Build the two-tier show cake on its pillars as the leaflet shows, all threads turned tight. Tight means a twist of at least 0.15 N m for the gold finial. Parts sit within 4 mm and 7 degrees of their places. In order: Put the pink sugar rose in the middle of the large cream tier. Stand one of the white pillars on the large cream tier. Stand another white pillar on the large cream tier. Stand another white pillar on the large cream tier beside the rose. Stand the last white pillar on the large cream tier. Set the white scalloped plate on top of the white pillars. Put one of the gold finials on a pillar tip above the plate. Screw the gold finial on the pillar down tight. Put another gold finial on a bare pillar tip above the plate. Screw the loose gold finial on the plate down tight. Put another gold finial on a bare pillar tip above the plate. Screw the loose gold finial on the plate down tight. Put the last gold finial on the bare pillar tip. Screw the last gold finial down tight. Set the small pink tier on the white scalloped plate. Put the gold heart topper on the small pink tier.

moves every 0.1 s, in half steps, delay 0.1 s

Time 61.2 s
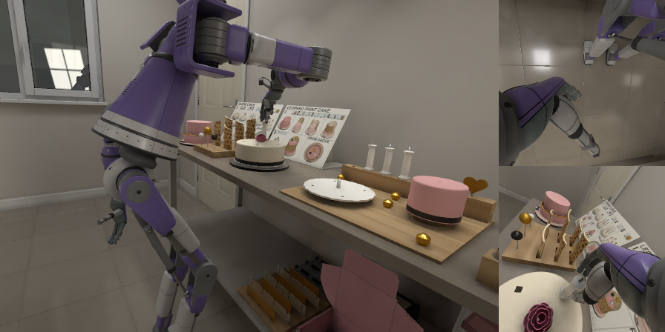C514 R520518561495600500480499598038t515521624i524573625m507574625r490541566e550469467 L365635492478540411476409465096t515512623i521394624m504394625r487393622e371522514

R537444464500518500500
R569466434501534498500e519470424
R596488409499546497500e519478394
R607498399498550499500e512490385
R611500397498552499500e504496387
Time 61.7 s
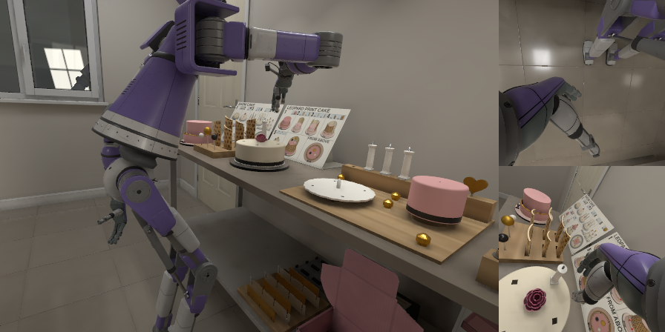C514 R537507546496600501508499600038t515521624i524573625m507574625r490541566e554461445 L365635492478540411476409465096t515512623i521394624m504394625r487393622e371522514

R607500399498550499500e496498396
R606500401498550496500e489496404
R607502399497552498500e484498412
R608500398497552498500e481498417
R608502398497550498500e479500431
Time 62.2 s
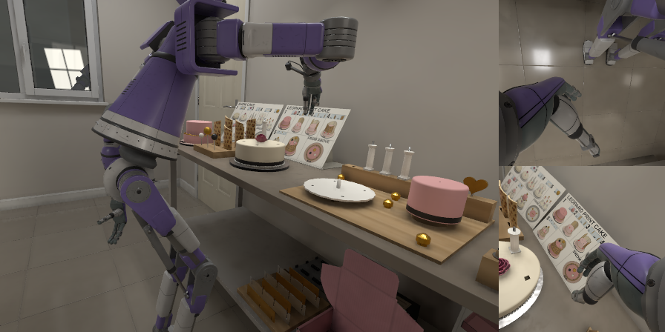C514 R566506519497600502553500585038t515521624i524573625m507574625r490541566e551460420 L365635492478540411476409465096t515512623i521394624m504394625r487393622e371522514

R608500398497552498500e479500440
R610496399499552497500e479498450
R606502401498550499500
R605506403497550498500
R600512407497548498500
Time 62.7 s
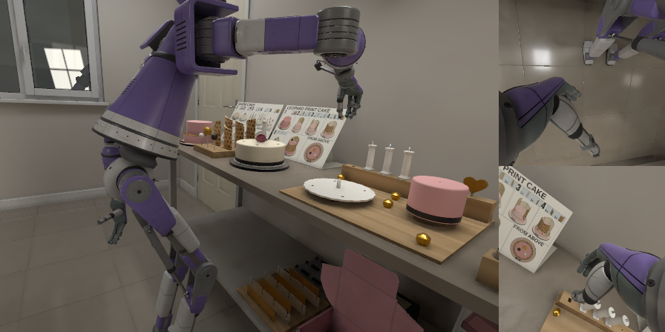C514 R595506491499600501586500551038t515521624i524573625m507574625r490541566e546461407 L365635492478540411476409465096t515512623i521394624m504394625r487393622e371522514

R579540426498538499500
R553562453498524499500
R525564478498512499500
R510552492e502508504
R500528500
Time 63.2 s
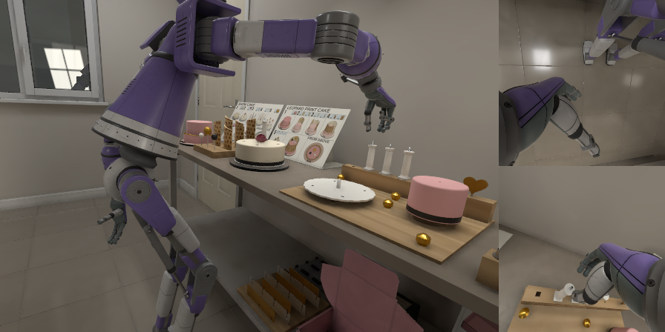C514 R610517477499600500596501528038t515521624i524573625m507574625r490541566e546464406 L365635492478540411476409465096t515512623i521394624m504394625r487393622e371522514

hold
hold
hold
R499514502
R499530502
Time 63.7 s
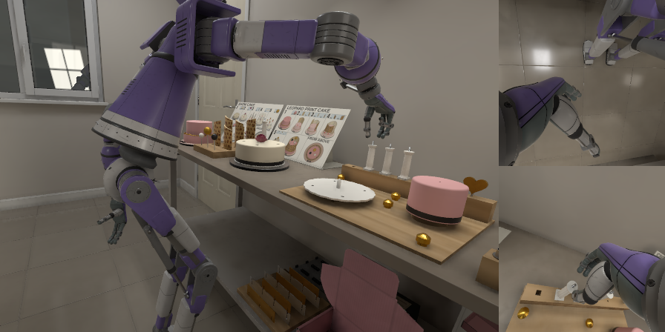C514 R610521477500600500596500528038t515521624i524573625m507574625r490541566e546465406 L365635492478540411476409466096t515512623i521394624m504394625r487393622e371522514

R500542500
R500546500
R500542500
R500534500
R500528500
